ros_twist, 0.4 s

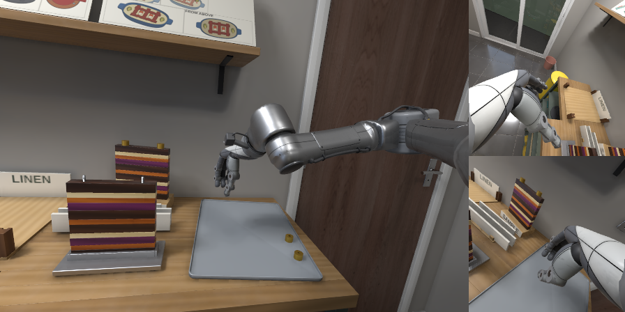R 605 -321 171, 17 5 -98, 92 -36 14, 30, tips 15 27 134, 25 74 135, 7 74 135, -11 74 131. L 574 228 370, 64 -49 -59, -36 -87 33, 104, tips 9 10 133, 25 -112 135, 7 -113 135, -11 -113 131. Base. Camera 195 89 386, 66 -72 -21, -72 -69 9

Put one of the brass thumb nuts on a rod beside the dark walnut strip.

right_twist: {linear: {x: -0.115, y: -0.180, z: -0.097}, angular: {x: -0.06, y: 0.28, z: 0.46}}
right_gripper: {position: 0.031}
right_thumb: {thumb_x: 0.000, thumb_y: 0.000, thumb_z: 0.000}
right_index: {index_x: 0.000, index_y: 0.000, index_z: 0.000}
right_middle: {middle_x: 0.000, middle_y: 0.000, middle_z: 0.000}
right_ring: {ring_x: 0.000, ring_y: 0.000, ring_z: 0.000}
left_twist: {linear: {x: 0.000, y: -0.001, z: 0.000}, angular: {x: 0.00, y: 0.00, z: 0.00}}
left_gripper: {position: 0.104}
left_thumb: {thumb_x: 0.000, thumb_y: 0.000, thumb_z: 0.000}
left_index: {index_x: 0.000, index_y: 0.000, index_z: 0.000}
left_middle: {middle_x: 0.000, middle_y: 0.000, middle_z: 0.000}
left_ring: {ring_x: 0.000, ring_y: 0.000, ring_z: 0.000}
cmd_vel: {linear: {x: 0.000, y: 0.000}, angular: {z: 0.000}}
